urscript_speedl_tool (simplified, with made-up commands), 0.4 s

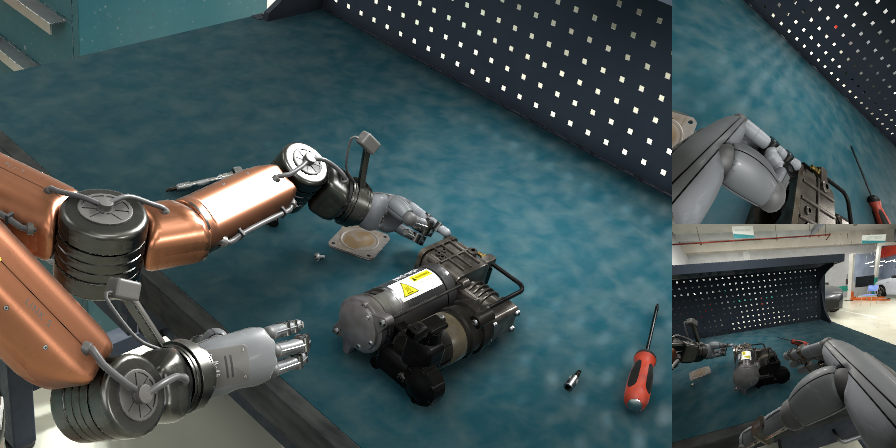R -22 697 865, 2 51 86, 98 -18 8, 81, tips 13 -10 103, 18 89 104, 3 90 105, -11 90 102. L 216 795 1233, 88 18 -44, -32 -46 -83, 0, tips 18 -37 67, 15 -37 103, 5 -37 63, -9 -34 56. Camera 874, 5 54 84, 100 -9 0

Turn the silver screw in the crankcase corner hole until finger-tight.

right: speedl(in_tool([0.000, 0.000, 0.000, 0.00, 0.00, 0.00]), a=5)
right: rq_move(0)
right: set_thumb([0.000, 0.000, 0.000])
right: set_index([0.000, 0.000, 0.000])
right: set_middle([0.000, 0.000, 0.000])
right: set_ring([0.000, 0.000, 0.000])
left: speedl(in_tool([-0.029, 0.003, -0.003, 0.00, 0.00, 0.00]), a=5)
left: rq_move(255)
left: set_thumb([0.000, 0.000, 0.000])
left: set_index([-0.001, -0.003, 0.002])
left: set_middle([0.000, 0.000, 0.000])
left: set_ring([0.000, 0.000, 0.000])
